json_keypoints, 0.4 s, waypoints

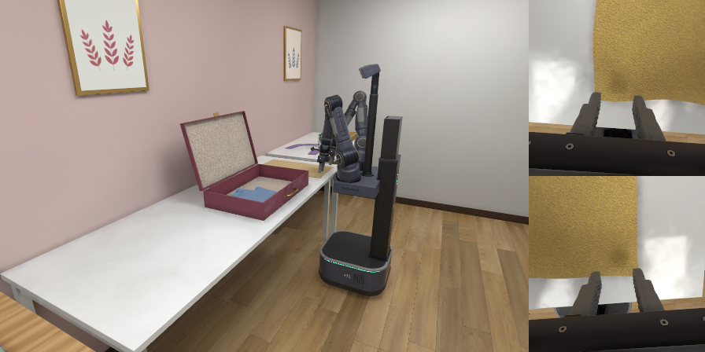R 279 -189 828, 13 0 -99, 0 -100 0, 37. L 282 45 829, 13 0 -99, -1 -100 0, 38. Base. Camera -423 2139 1501, 46 -83 -31, -88 -48 -2
{"right": {"points": [263.8, -188.8, 947.2, 279.2, -160.4, 828.2, 279.0, -217.9, 828.3]}, "left": {"points": [266.2, 45.4, 947.8, 281.9, 16.4, 828.9, 282.3, 74.1, 828.8]}, "base": [0.0, 0.0, 0.000]}

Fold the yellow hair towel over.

{"right": {"points": [275.0, -189.3, 917.5, 283.9, -160.8, 797.8, 283.7, -218.3, 797.9]}, "left": {"points": [278.1, 45.5, 918.1, 287.5, 16.7, 798.5, 287.8, 74.4, 798.5]}, "base": [0.0, -0.1, 0.000]}
